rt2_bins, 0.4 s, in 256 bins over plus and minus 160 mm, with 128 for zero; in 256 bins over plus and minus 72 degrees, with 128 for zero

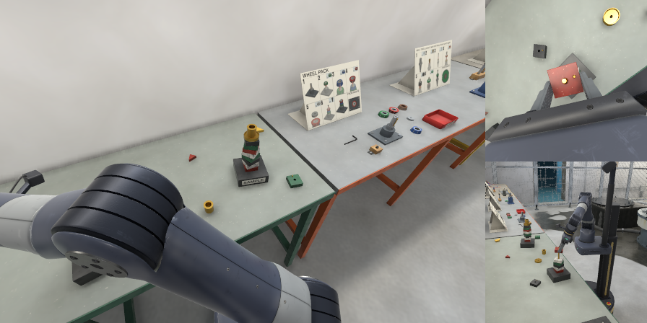R 393 509 218, 41 -6 -91, -20 -98 -3, 54. Base. Camera 20 135 705, 69 -18 -70, -25 -97 0

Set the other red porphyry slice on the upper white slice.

0 129 129 100 125 132 128 153 128 128 128
